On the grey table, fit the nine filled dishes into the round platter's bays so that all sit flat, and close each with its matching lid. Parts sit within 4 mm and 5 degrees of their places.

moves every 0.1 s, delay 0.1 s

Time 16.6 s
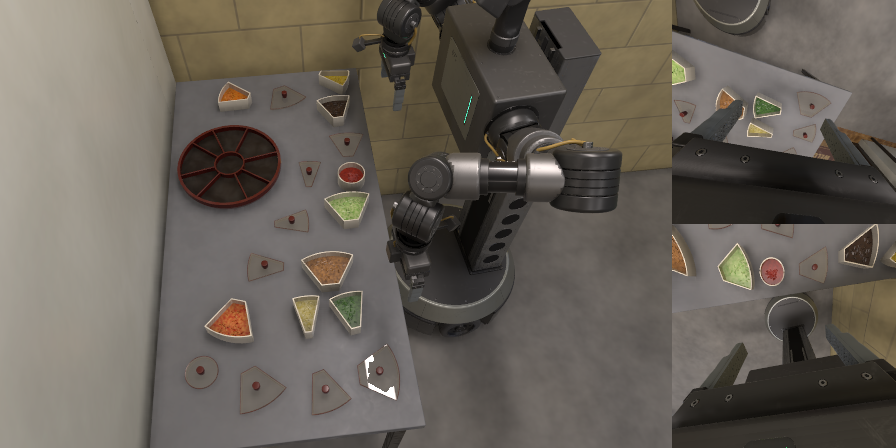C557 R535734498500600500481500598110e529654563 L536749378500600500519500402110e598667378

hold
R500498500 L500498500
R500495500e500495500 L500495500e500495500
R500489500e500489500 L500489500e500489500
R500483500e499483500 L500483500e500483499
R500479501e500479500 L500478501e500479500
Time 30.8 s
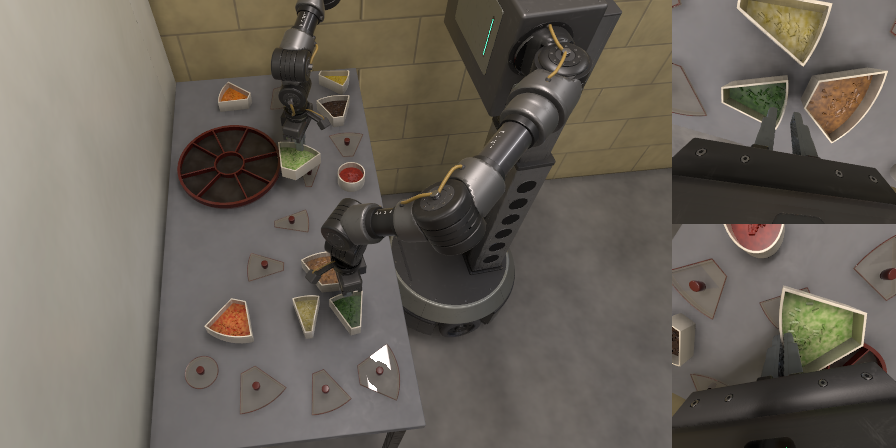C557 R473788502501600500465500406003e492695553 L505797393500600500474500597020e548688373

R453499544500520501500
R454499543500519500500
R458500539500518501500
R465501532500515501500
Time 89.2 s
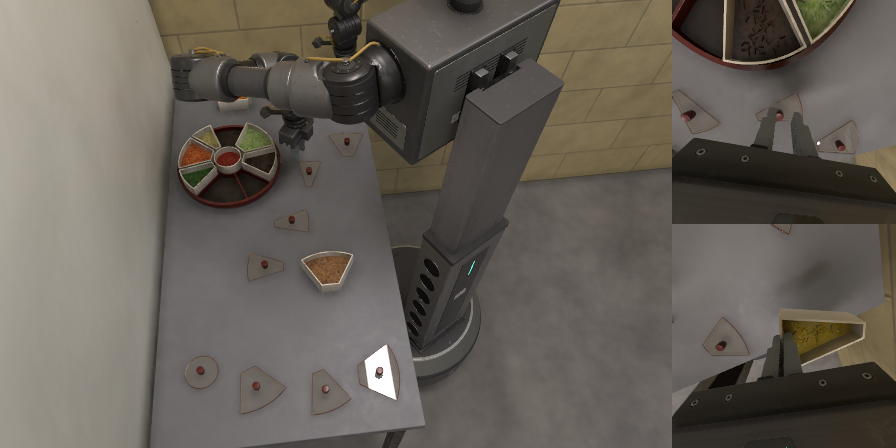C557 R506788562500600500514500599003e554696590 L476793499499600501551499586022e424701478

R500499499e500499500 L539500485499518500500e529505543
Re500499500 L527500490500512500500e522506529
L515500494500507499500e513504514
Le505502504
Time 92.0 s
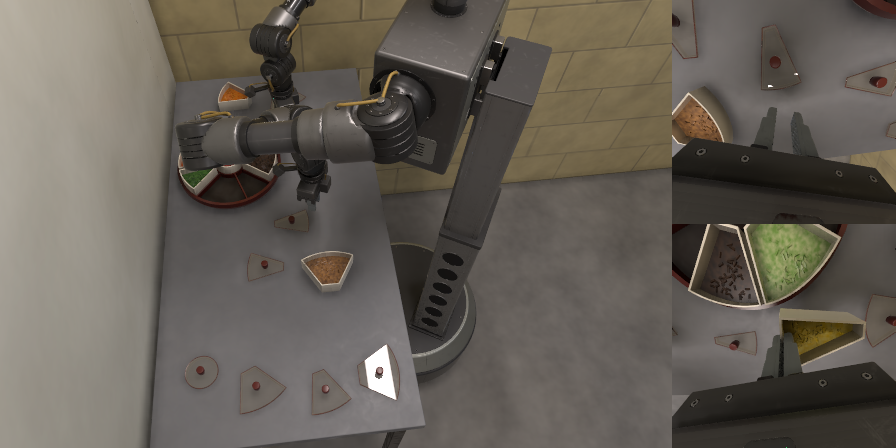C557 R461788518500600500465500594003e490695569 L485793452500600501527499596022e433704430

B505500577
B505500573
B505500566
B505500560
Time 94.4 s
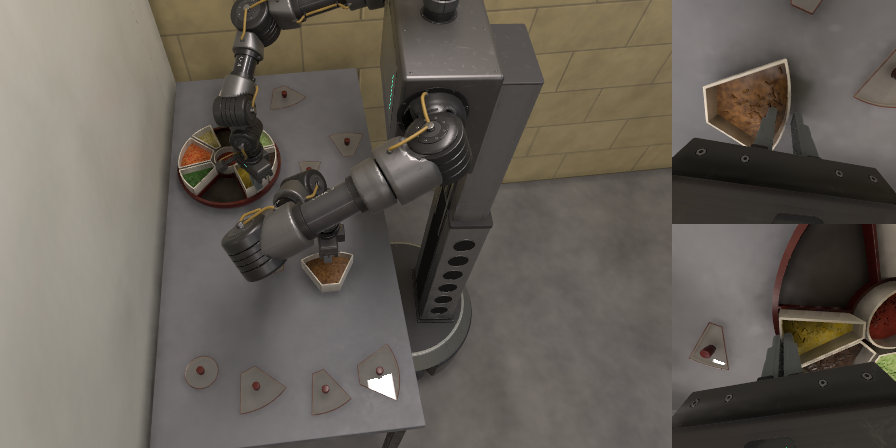C557 R444802476500600500432500573003e452705529 L494807423500600500489500599022e462715375

hold
hold
L499500500500500500478
hold
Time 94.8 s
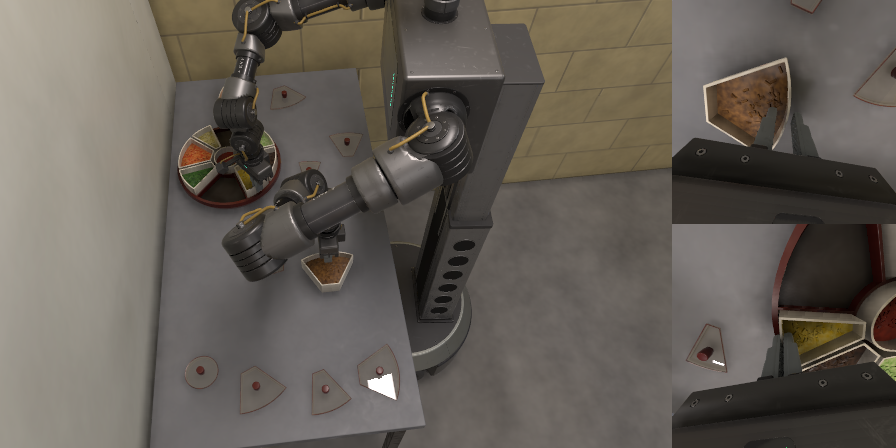C557 R444803476500600500432500573003e452706529 L494807423499600500489500599022e462715375

hold
L500500501
hold
hold
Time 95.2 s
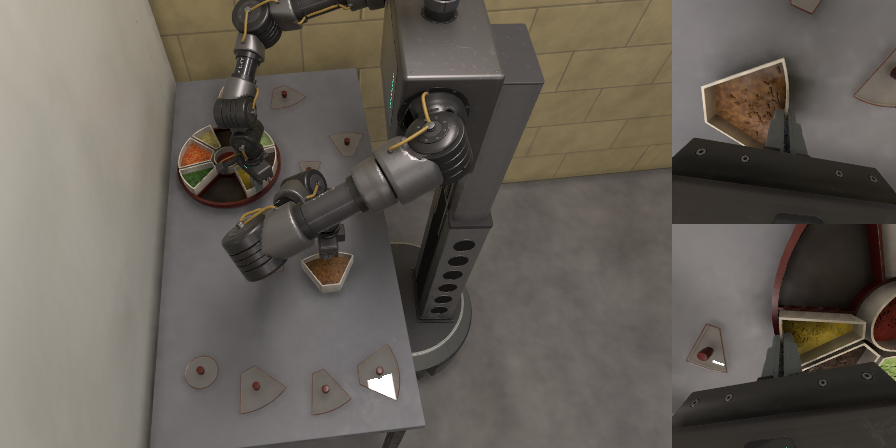C557 R444803476500600500432500573003e452706529 L494807423499600500489500599004e462715375

hold
hold
R500503500500500500511
hold
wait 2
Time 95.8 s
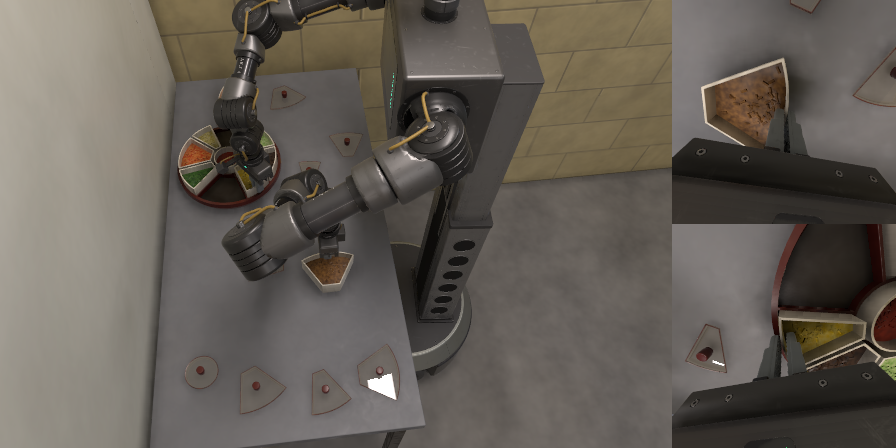C557 R444804476500600500432500573014e452706529 L494807423499600500489500599004e462715375

R500496500500500500508 L500497500
R500491500 L500490500
R499481504500499500500 L499478500
R497471510500498500500e493476512 L499464501500498500500
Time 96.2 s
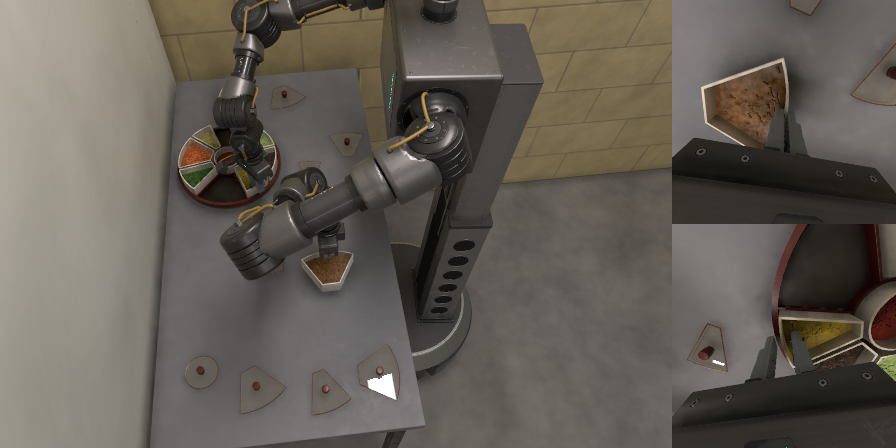C557 R444802476500600500432500573022e452705529 L494805423499600500489500599003e462714375

R491470525500496500500 L492458505500491500500
R484482543500493500500 L481462512499479500500
R479495556500490500500 L471475518499468500500e487466512
R476500561500489500500 L467488521499463500500e492478510
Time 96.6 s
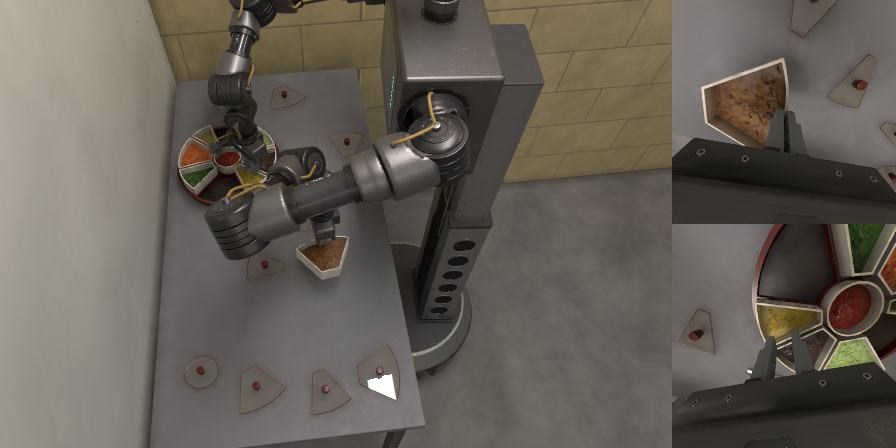C557 R440793488499600500427499568022e450697538 L489790425499600500470500595004e456702379

R476500562500489500500 L465496521500461500500e496487507
R477499560500490500500 L466499520500462500500e497493507
R478500560500490500500 L466499519501462500500e498494508
R478500561500489500500 L466499520501461501500
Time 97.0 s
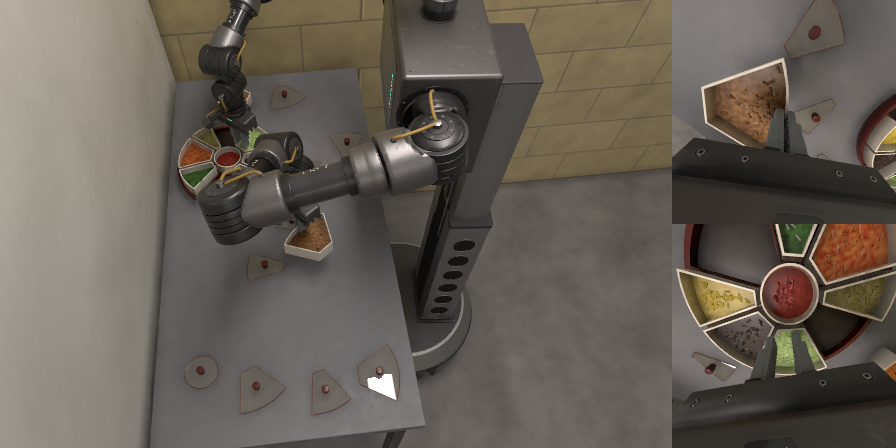C557 R430793512500600500417500556022e452693557 L475788434500600500426500567004e454695383

R477500561500489500500 L466499520500462501500
R476500561500489500500 L465500521500461500500
R477500561500490500500 L465500520500461500500e496493517
R477499561500490501500e508492519 L466499520500461500500e495490520
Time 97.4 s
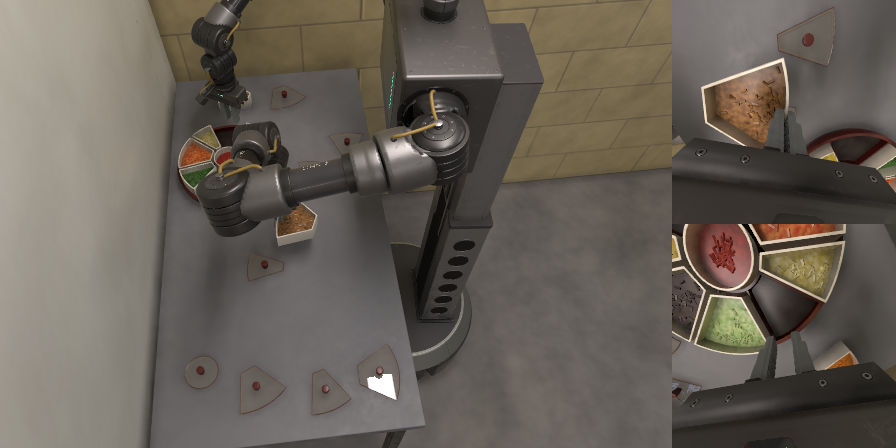C557 R421793536500600500410500543022e457690570 L461788442500600500402500520004e453694387

R477499561501489501500 L466498520500462501500e496492522
R477499560501489501500 L466499521500462500500
R479501557500490500500 L466499520501462500500
R480502552500491500500 L465499520501461500500
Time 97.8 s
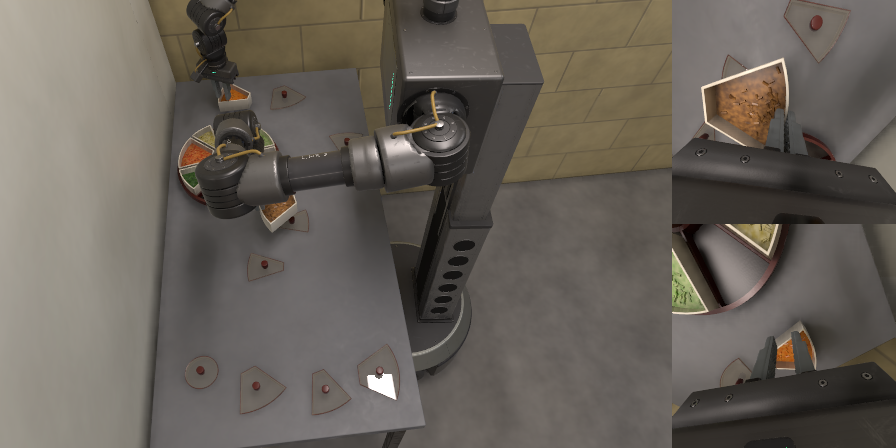C557 R412793560500600500405500530022e459688576 L448788450500600499406500467004e451692395

R485506538501493500500 L466499520500462501500
R491509521501496501500 L466500520500462500500
R497509509501498501500 L467500519500462500500
R499505503 L466499520500461501500
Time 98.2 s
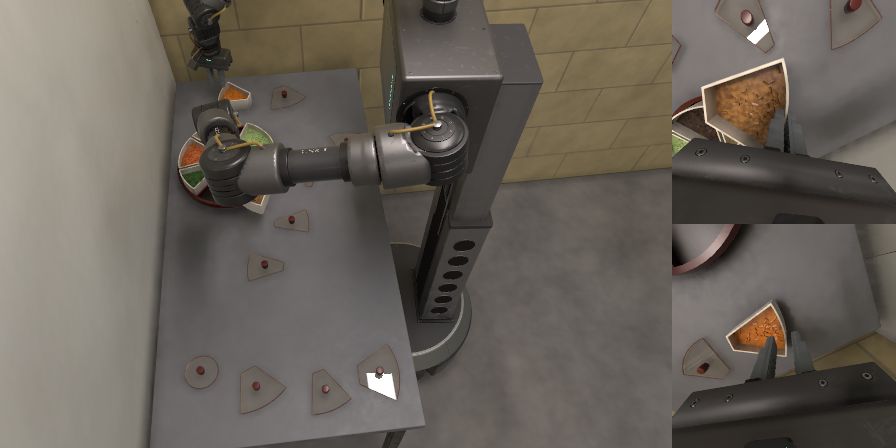C557 R406796573500600500402500522022e459691575 L434788457500600500435500424004e452695404

L468499520500463501500
R501500500500500500500 L469500519501465501500
R501500500 L475502515501472501500
L484506509500482501500
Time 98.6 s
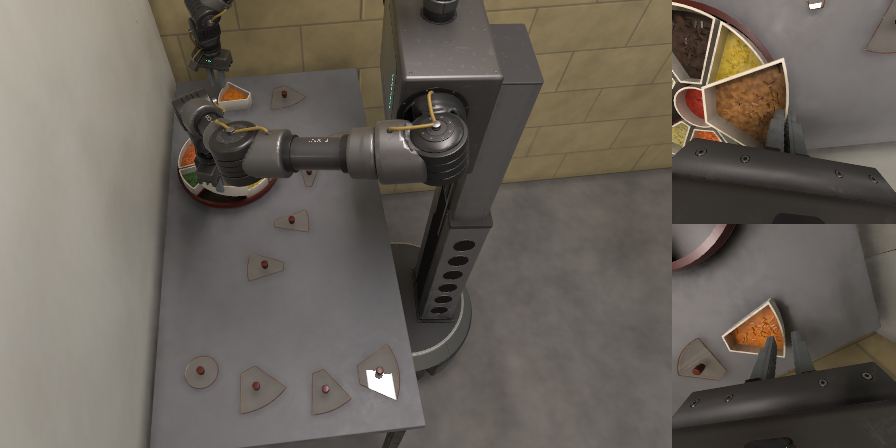C557 R406797574499600500402499522022e459692574 L421788465500600500481500402004e454698418

L492507504500491500500
L497504501
hold
hold
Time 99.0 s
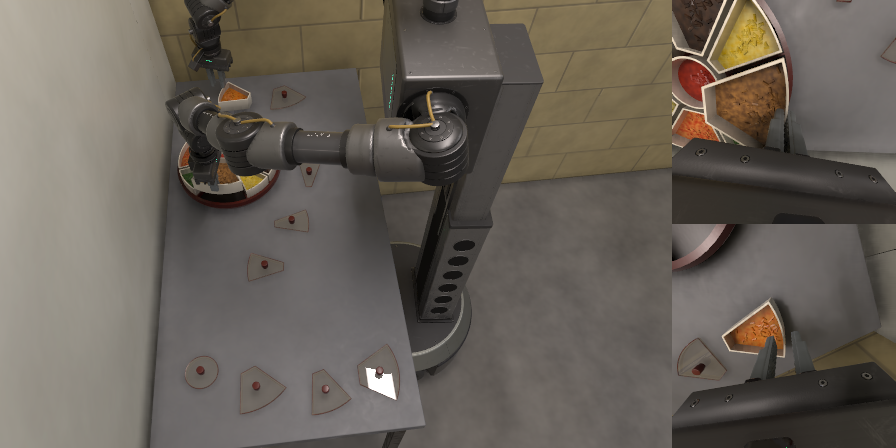C557 R406797574499600500402499522022e459692574 L418791467500600500493500400004e456700425

hold
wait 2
R500500499
hold
hold
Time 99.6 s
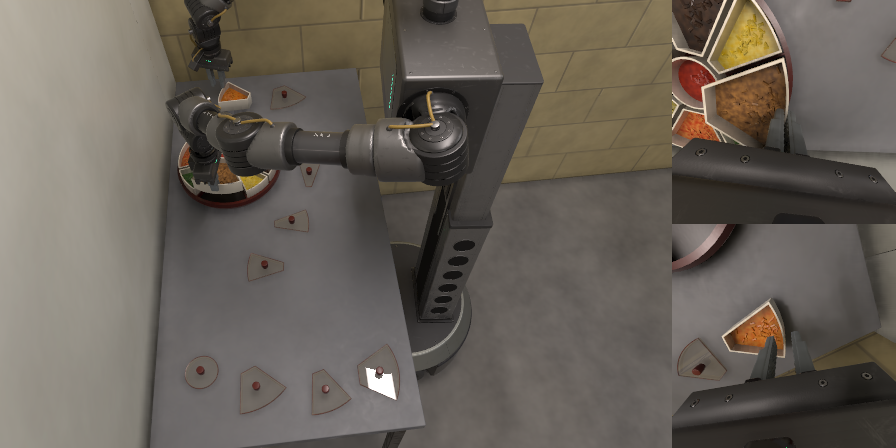C557 R406797573499600500402499522022e459692574 L418791467500600500493500400004e456700425

hold
R501504500 L501504500
R502510500 L501511500
R502518500500501500500 L500519500
R501523500 L500524500
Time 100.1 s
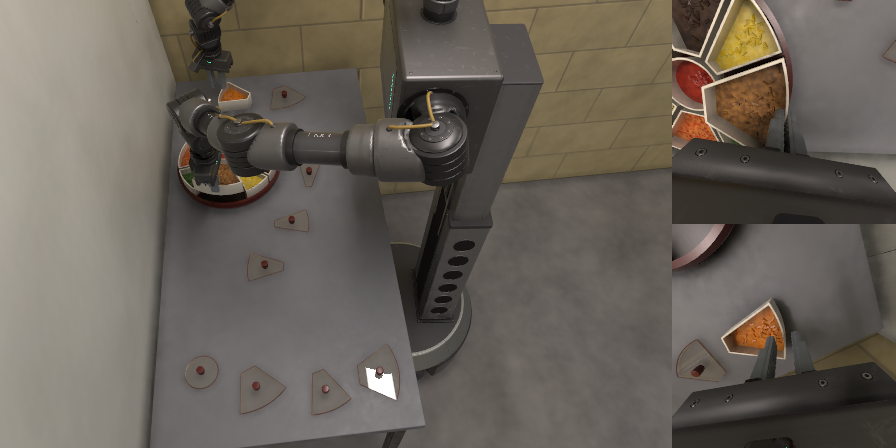C557 R406798573500600500402500522022e459694574 L418792467500600500493500400004e456701426

R501522499 L500523500
R501515500 L500518500
R500507500 L500512500
L500510500
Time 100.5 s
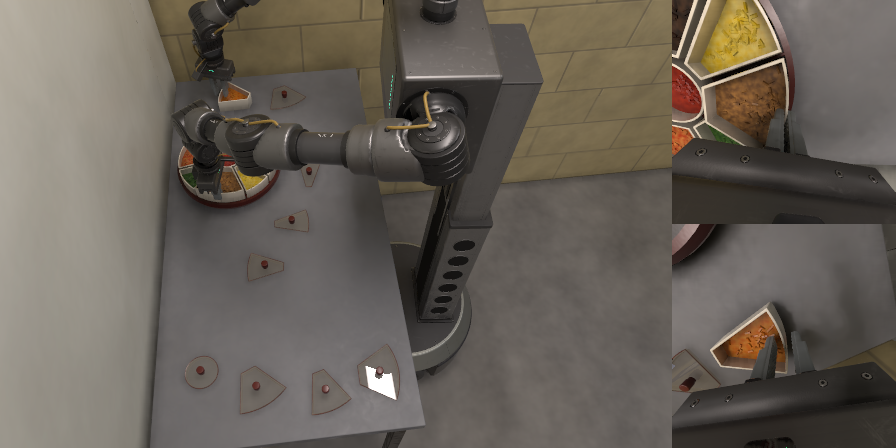C557 R407806573500600500403500523022e459701570 L418801467500600500493500400004e459706431

hold
L500502500
L500501500500500501500
R500500500500500500478
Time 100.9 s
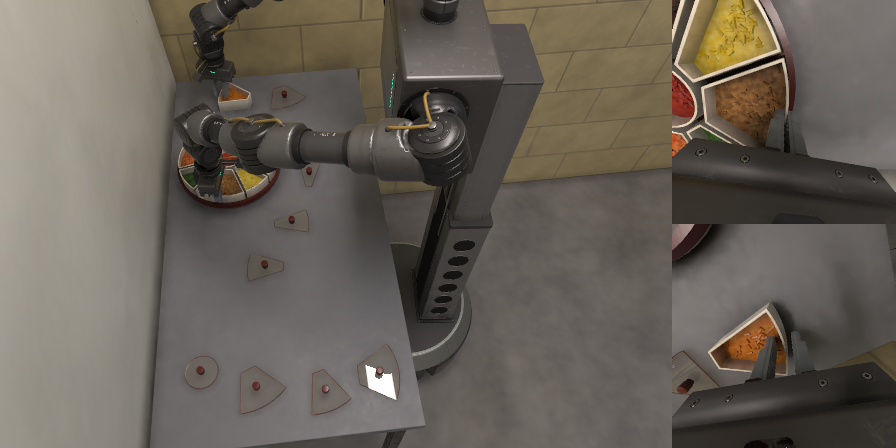C557 R407807573499600500403499522022e459701570 L418804467500600500493500400004e461708433

hold
hold
hold
hold
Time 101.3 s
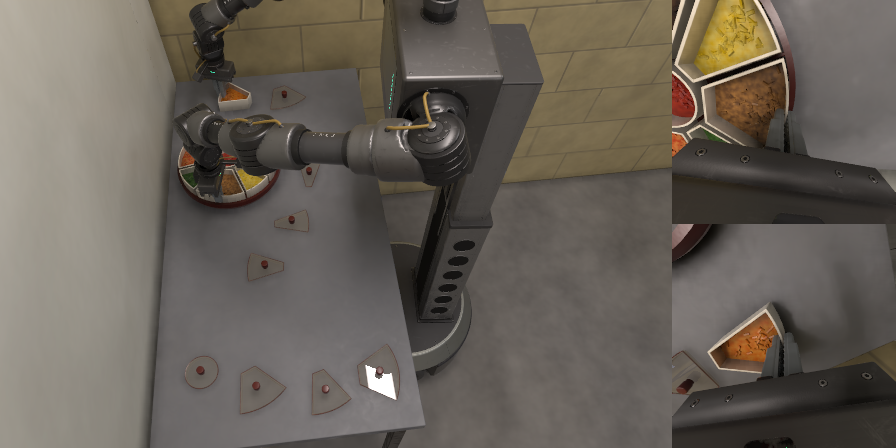C557 R407807573500600500403500522003e459701570 L418804467500600500493500400004e460708432

hold
L499502500500500501510
hold
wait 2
R500496500 L500497500500500500509
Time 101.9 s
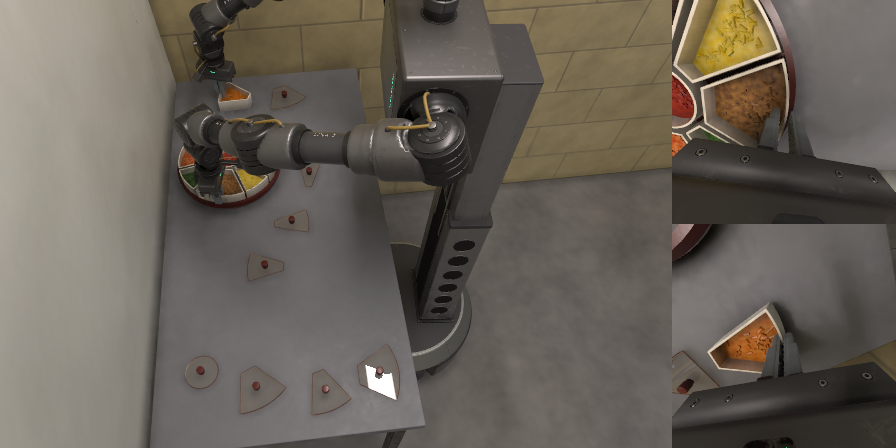C557 R407807573500600500403500523003e459701570 L418804467500600500493500400014e460708432

R500490500 L500490500
R500479499 L504480496e488484479
R501466498500501500500 L510469489
R503459491500508500500 L521471476
